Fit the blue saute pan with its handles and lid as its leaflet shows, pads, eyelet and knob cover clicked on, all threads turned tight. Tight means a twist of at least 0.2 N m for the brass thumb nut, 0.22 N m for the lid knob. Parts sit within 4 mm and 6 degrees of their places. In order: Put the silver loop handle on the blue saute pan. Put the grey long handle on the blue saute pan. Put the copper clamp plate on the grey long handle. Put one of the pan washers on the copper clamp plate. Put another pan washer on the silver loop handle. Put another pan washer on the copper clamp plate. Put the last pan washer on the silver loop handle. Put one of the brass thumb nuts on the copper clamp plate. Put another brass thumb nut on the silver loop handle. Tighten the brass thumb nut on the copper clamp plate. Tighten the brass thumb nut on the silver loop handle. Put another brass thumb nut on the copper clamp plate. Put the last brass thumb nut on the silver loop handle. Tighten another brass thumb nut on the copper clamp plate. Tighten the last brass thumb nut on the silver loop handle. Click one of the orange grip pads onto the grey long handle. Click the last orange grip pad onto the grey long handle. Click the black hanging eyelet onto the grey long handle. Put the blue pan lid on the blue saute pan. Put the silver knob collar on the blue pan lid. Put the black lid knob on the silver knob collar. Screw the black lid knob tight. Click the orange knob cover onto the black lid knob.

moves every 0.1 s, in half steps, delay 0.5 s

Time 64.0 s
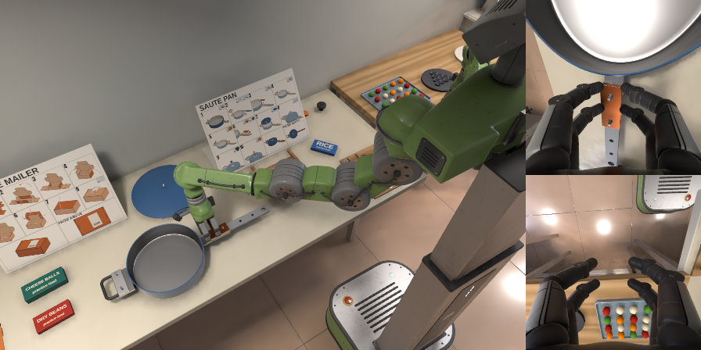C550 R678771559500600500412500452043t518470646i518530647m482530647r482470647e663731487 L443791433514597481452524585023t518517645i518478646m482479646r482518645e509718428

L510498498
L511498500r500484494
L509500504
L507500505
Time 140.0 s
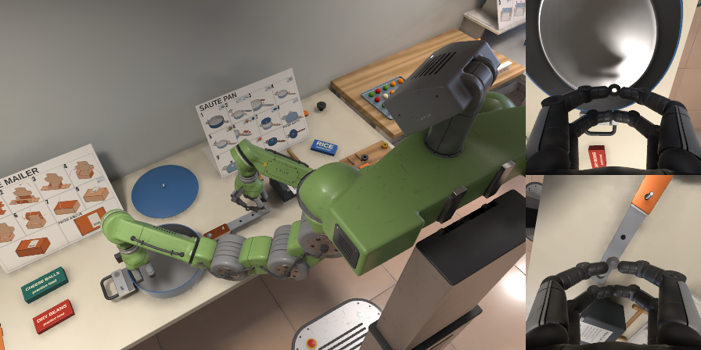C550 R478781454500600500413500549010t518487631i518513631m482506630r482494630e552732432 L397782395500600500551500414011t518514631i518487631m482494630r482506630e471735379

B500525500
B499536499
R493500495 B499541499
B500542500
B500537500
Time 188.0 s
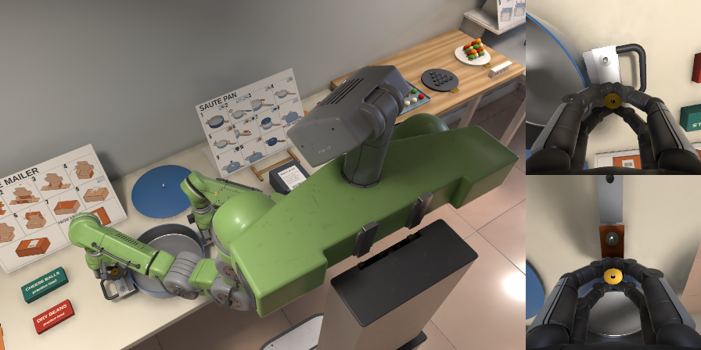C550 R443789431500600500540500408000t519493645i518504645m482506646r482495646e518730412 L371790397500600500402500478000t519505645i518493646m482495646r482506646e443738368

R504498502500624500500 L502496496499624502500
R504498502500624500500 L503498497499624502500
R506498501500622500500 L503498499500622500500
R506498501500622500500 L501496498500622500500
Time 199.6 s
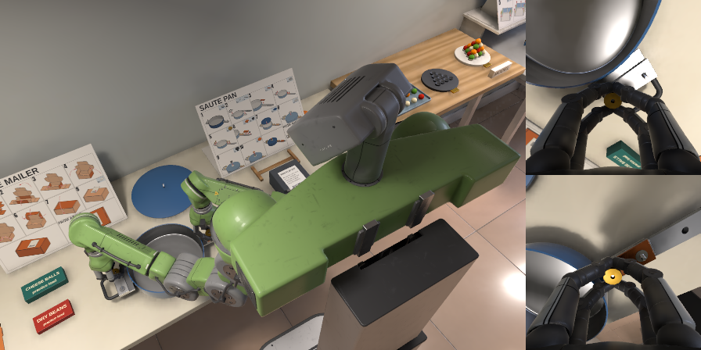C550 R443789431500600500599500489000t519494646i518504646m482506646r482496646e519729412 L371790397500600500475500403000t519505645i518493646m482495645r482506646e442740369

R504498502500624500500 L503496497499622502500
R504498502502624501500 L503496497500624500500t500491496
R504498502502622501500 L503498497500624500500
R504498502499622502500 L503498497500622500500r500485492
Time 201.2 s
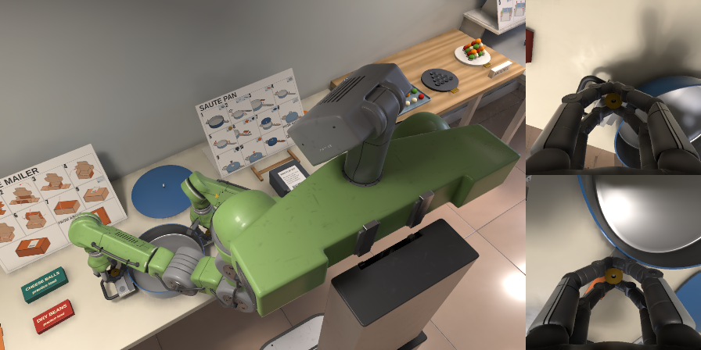C550 R443789431500600500414500552000t519494646i518505646m482507646r482496646e518736412 L371790397500600500563500577000t519505646i518494646m482495645r482506646e443731368

R503498503500450500500t499502499i500497499m500496499r500502499 L503496499500450500500t499496497i500510495m500508496r500490495
R503498503502404501500t500497500i500504500m500503500r500495500 L503496499500406500500t499504500i500499499m500498500r500501499
R503498503502380501500t500491500i500509500m500512501r500488501 L503496499500382500500t499511502i500489502m500491501r500508501
R504498502500376500500i500509500m500510501r500490500 L504496500499376502500t500511502i500487502m500491501r500509501
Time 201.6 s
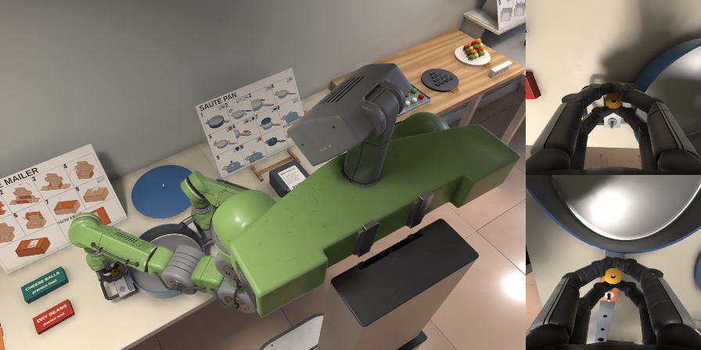C550 R443789431500600500436500576000t519494646i518505646m482507646r482496646e518736412 L371790397500600500585500553000t519505646i518494646m482495645r482506646e443729368

R504498500501376498500t499492500i500508500r500492500 L504498500499376502500t500509501i500489502r500509501
R504500500501374498500t499495500i500504500m500502500r500497500 L502498501502376501500t500504501i500495501r500507501
R503500499500376500500t500499500i500501500 L503498499502378501500t500501500i500499500r500502500
R501498498500376500500t500501500 L503500497500378500500t500499500
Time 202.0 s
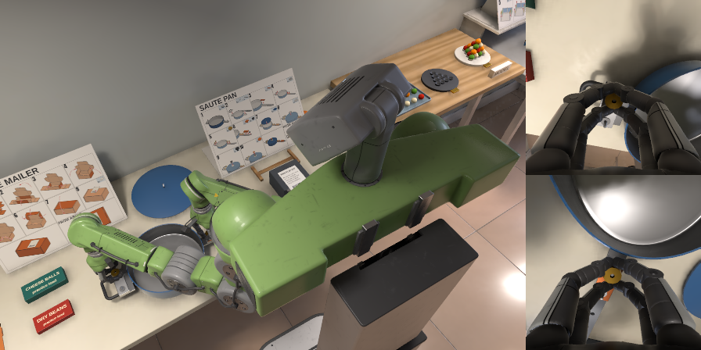C550 R443789432500600500414500551000t519493647i518506646m482506646r482494647e518736412 L371790397500600500562500578000t519505645i518497644m482494646r482506646e443731368

R503498499501376498500r500501500 L503498499500378500500i500501500r500499500
R503498499501378498500i500499500m500498500r500502500 L503496499500378500500t500499500
R503498499500378500500t500505498i500492497m500492497r500508497 L503498499500378500500
R503498499500378500500t500509497i500486495m500486495r500514495 L503498499500378500500
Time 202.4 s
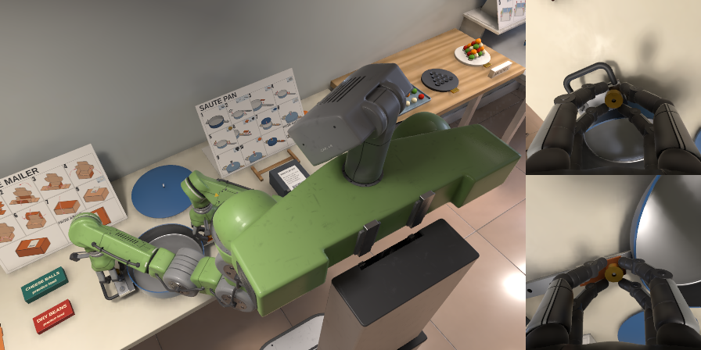C550 R443789432500600501406500465016t518484646i518516646m482515647r482484647e518735412 L371790397500600500478500597017t518517647i518484647m482485646r482515647e443734368

R504498500500378500500t500500501i500501501m500502501r500498501 L502498501500378500500
R504498500500378500500i500505502m500507502 L503498499500378500500
R504498500500378500500i500509503m500510503 L503498499500378500500
R504498500500376500500i500504501m500507502 L503496499500376500500
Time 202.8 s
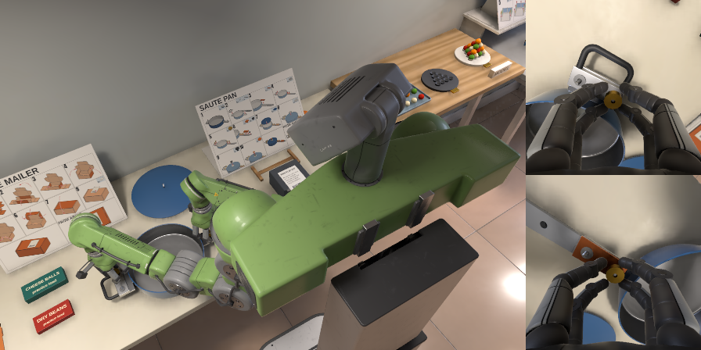C550 R443789432500600501469501405015t518484646i518515646m482515646r482485647e518733412 L371790397500600500410500544015t518516647i518485647m482485647r482516647e443736368

R503498499502378501500t500499500i500501500m500503501r500499500 L504498500500378500500
R503498499502378501500m500499500 L503498499500378500500
R503498499500376500500 L503498499500378500500
R503498499500378500500 L503498499500378500500
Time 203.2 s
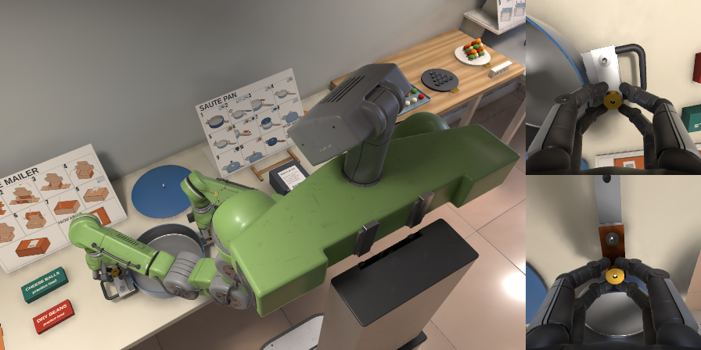C550 R443789432500600500554500416008t518487646i518512646m482511646r482489646e518732412 L371790397500600500409500458015t518515647i518485647m482485647r482515647e443738368

R503498499500378500500 L503496499500378500500
R503498499500378500500 L503496499500378500500
R503498499500376500500 L503498499499376502500
R503498499500376500500t500503500i500498500m500497500r500503500 L503498499499376502500t500497500i500503500m500503500r500497500
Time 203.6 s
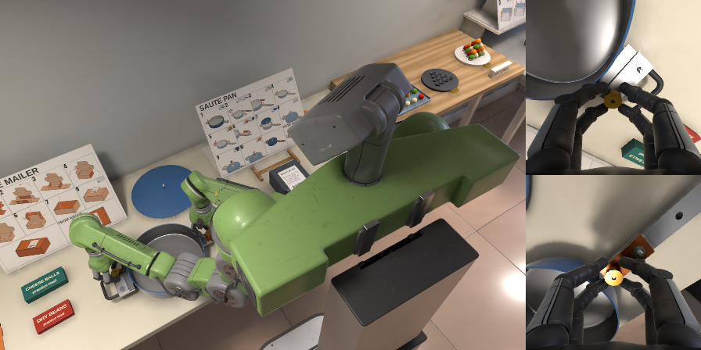C550 R443789432500600501599500490014t518485647i518516647m482517647r482485647e518730412 L371790397500600500476500403015t518515647i518485647m482485647r482515647e442740368

R503498499500378500500t500505500i500495500m500494500r500505500 L504498500502378501500t500494500i500505500m500505500r500495500
R504498500502388501500t500505500r500505500 L503496499502386501500i500505500r500495500
R504498500500430500500t500505500i500495500m500494500r500506500 L503498499500428500500t500494500i500505500m500505500r500495500
R503498499500482500500t500499500i500495500m500494500r500500499 L503498499500482500500t500499500i500505500m500505500r500495500
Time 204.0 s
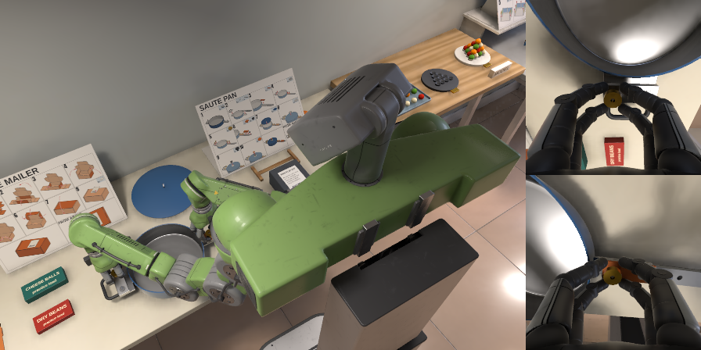C550 R443789432500600500571500571014t518485647i518515646m482515647r482485647e518728412 L371790397500600500560500420015t518515647i518485647m482485647r482515647e442742369

R502498501500544500500t500499500i500495500m500494500e495482502 L503498499500546500500i500505500m500505500r500495500e497500501
R502498501500592500500i500495500 L503498499500594500500t500498499i500502499m500501499r500499499
R503498499500616500500t500504499i500497499m500496498r500505499 L503498499500616500500t500494498i500506497m500505497r500494497
R503498497501622503500t500509496i500492495m500491494r500512496 L503498497500622500500t500490496i500512494m500511494r500488494
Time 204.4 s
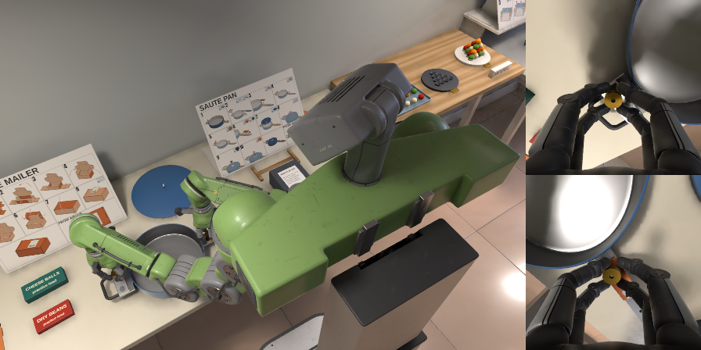C550 R443789432500600500492500600007t519489647i518512647m482511647r482488647e518725412 L371790397500600500600500495006t518511647i518489647m482489647r482512647e442743369

R501498498501624503500t500512495i500487493m500485492r500517493 L503496499500622500500t500488494i500517491m500515492r500484492
R500498500499624502500t500511495i500487493m500484492r500517493 L503496499500622500500t500490495i500516492m500514493
R502496501500624500500i500488494r500515493 L503496499500624500500i500516492
R501496503500622500500m500484492 L503496499500624500500
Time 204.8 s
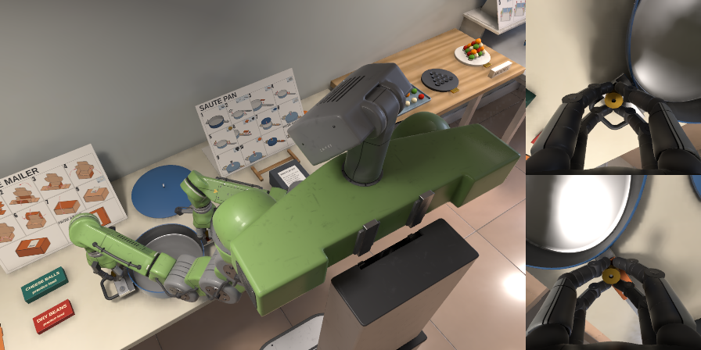C550 R443789432500600500513500599002t519489647i518507647m482505647r482489646e518723412 L371790397500600500596500473001t519509647i518492647m482493647r482508647e442743369

R501498503502622501500t500510496 L503496499500622500500
R501498503502624501500 L503496499500622500500
R501498503502624501500 L503496499500622500500
R500498504501624503500r500515493 L503496499500624500500
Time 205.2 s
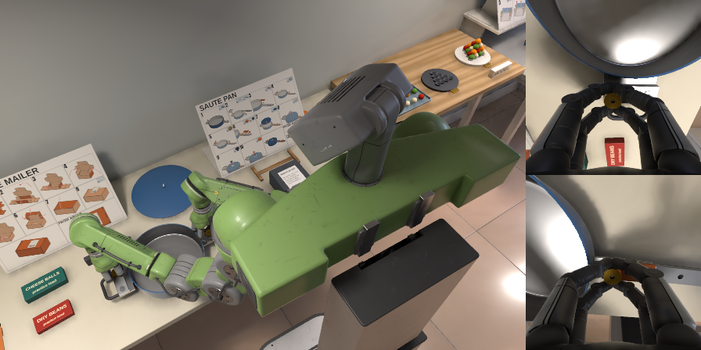C550 R443790432500600500585500552000t519493646i518504645m482505646r482493646e518727412 L372790397500600500540500408000t519504645i518493646m482495645r482506646e442742369

R503498503501622503500i500487493 L503496499499624502500
R503498503500622500500i500488494m500483491 L503496497499622502500
R503498503500624500500t499508496m500482491 L503496497500622500500
R503498503500624500500 L503498499500622500500
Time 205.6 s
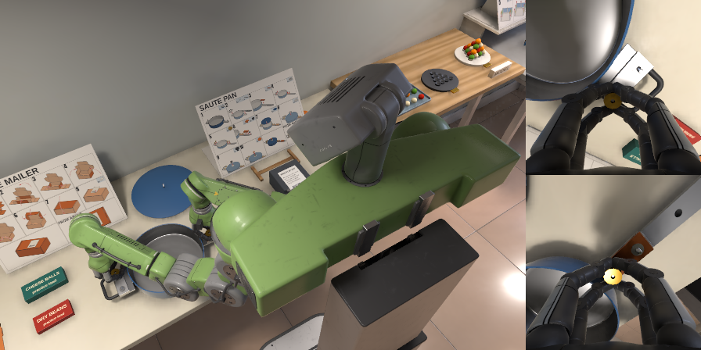C550 R443790431500600500594500467000t519493646i518504645m482505646r482494646e518729412 L371790397500600500454500411000t519504645i518493646m482495645r482506646e442741368

R503498503502622501500 L503496499500622500500
R503498503500622500500 L503496499500622500500
R501498503500624500500 L503496499500624500500
R501498503500624500500 L503496499500624500500
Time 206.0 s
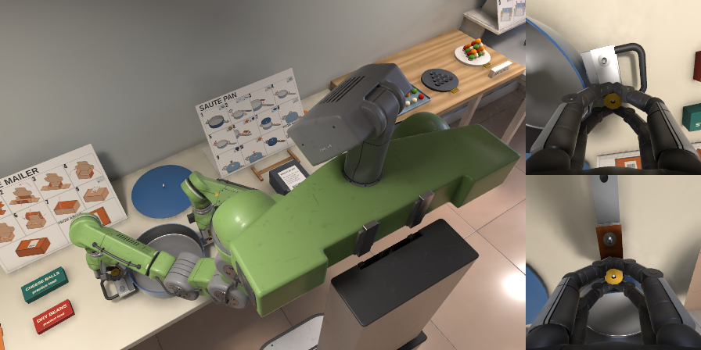C550 R443790431500600500534500406000t519496645i518503644m482506646r482494645e518731412 L371790397500600500402500481000t519504645i518493646m482495645r482506646e443739368

R503498503502622501500 L501496498500622500500
R503498503502622501500 L503496499500622500500
R503498503502624501500 L503496499502622501500
R503498503499624502500 L501496498502622501500
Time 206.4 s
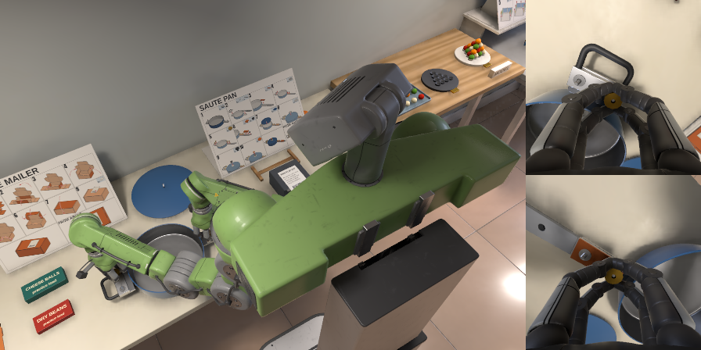C550 R443790431500600500448500415000t519496645i518502644m482506646r482494645e518733412 L371791397500600500423500564000t519504645i518493646m482495645r482506646e443737368

R503498503499624502500 L501496498500624500500
R503498503500614500500 L503496499499614502500
R504498502502574501500 L503496499500574500500
R504498502502530501500e500504500 Lt500493497i500513494m500511495r500487494e497480501
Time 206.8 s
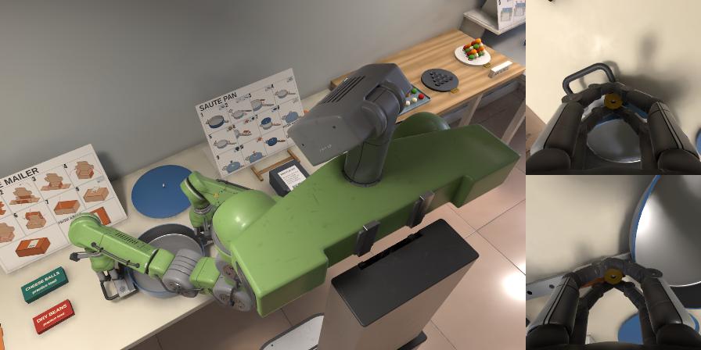C550 R443790431500600500401500487000t519494646i518502644m482506646r482494645e518734412 L372791397500600499502501600000t519504645i518493646m482495645r482506646e443734368

L503496499500504500500t500494497i500512495m500509496r500489495
Lt499493497i500513494m500510495r500487494
Lt499492496i500515493m500512494r500485493
R504500502500492500500 L503498499500492500500t499491496i500516492
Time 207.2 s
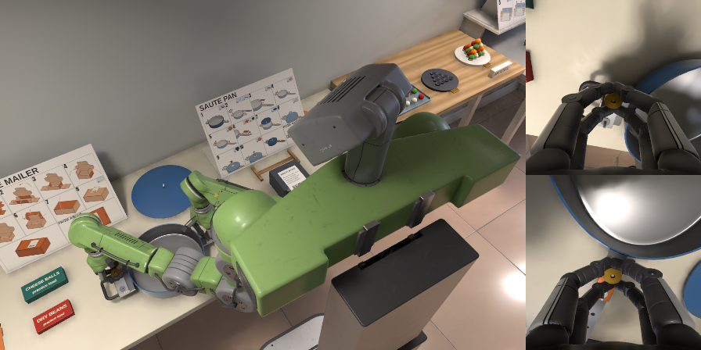C550 R443789432500600500426500567000t519492647i518502644m482506646r482495645e517735412 L372791397500600500577500563000t519504645i518493646m482495645r482507646e443732368

R504500502500452500500t500508496i500495497m500488494r500508496 L503496499500452500500t500496497i500510494m500507496r500490495
R504498502500408500500t500500498i500505500m500500498r500498499 L503496499500408500500t500504500i500500499m500497500r500500499
R504498502500384500500t500494500i500512502m500509500r500491501 L503498499500386500500t500509501i500492501m500491502r500507501
R504498502500378500500i500511503m500510501r500492501 L503498499499382502500t500510501i500489502m500491501r500509501
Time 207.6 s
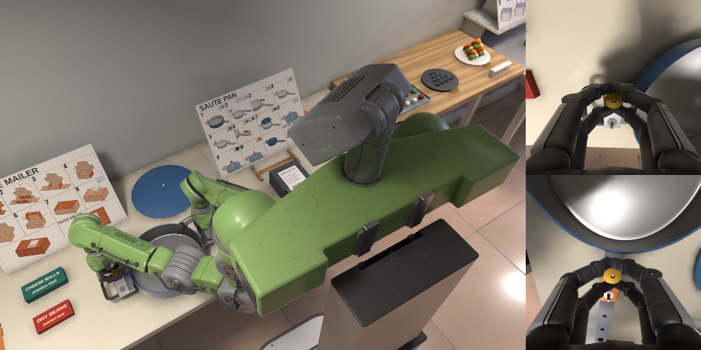C550 R443789432500600500436500576000t518491647i518501644m482506646r482495645e518736412 L371791397500600500585500553000t519504645i518493646m482496645r482507646e443730368

R504500502500378500500t500494501i500511502m500508501 L503498499499380502500t500509501i500489502r500509501
R504500500500380500500i500506501 L502496501500380500500t500503501i500495501r500507501
R503498499500380500500i500502500 L504498500502380501500i500499500r500502500
R503498499502380501500 L503500499500380500500t500499500
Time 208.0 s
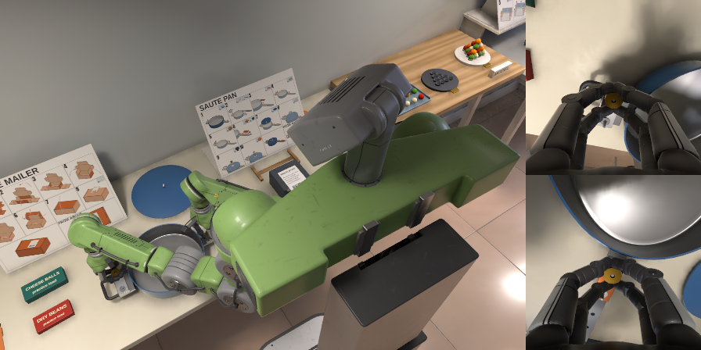C550 R443789432500600500414500552000t519492646i518504644m482505646r482493646e518736412 L371790397500600500562500578000t519506645i518495645m482494645r482506645e443731368

R503500499502380501500i500499500 L503500499500380500500r500499500
R503500497501380498500 L503496499500380500500i500501500
R503500499501380498500t500501500i500499500 L504498500500380500500
R503498499500380500500 L503498499500380500500
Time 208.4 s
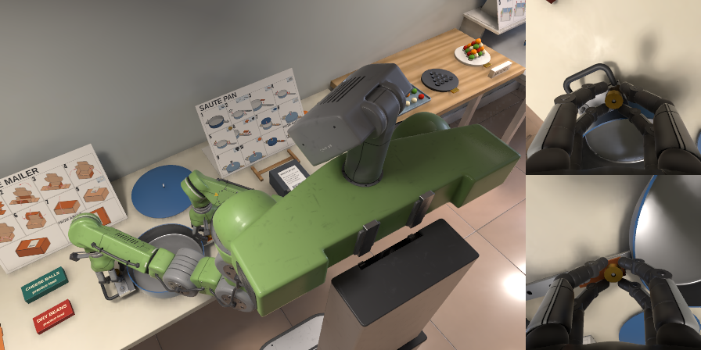C550 R443789432500600500406500467015t519485647i518516647m482514647r482486646e518735412 L371790397500600500480500598017t519516647i518484647m482485646r482515646e443734368

R504498500500380500500 L503498499500380500500
R504498500500380500500t500499500 L503498499500380500500
R502498501500380500500 L503498499500380500500
R503500499500380500500t500503500i500497499m500498500 L502496501500382500500t500497500i500503500m500502501r500497500
